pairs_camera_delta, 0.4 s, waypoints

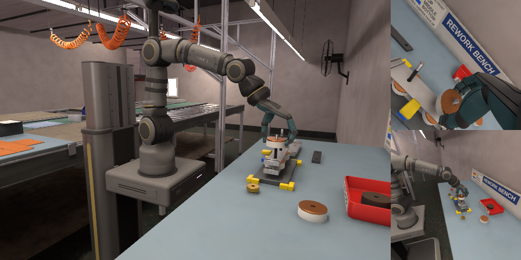R 224 28 660, 0 98 19, 89 9 -46, 44, tips 12 8 104, 18 64 105, 3 63 105. Base. Camera 258, 0 -98 -19

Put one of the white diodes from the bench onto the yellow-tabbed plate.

position x=-1 y=+31 z=+6 rotation rx=+0.1 ry=+0.0 rz=+0.0 grip=-15 thumb thumb_x=+1 thumb_y=+20 thumb_z=-3 index index_x=-1 index_y=-12 index_z=-3 middle middle_x=+0 middle_y=-8 middle_z=-2
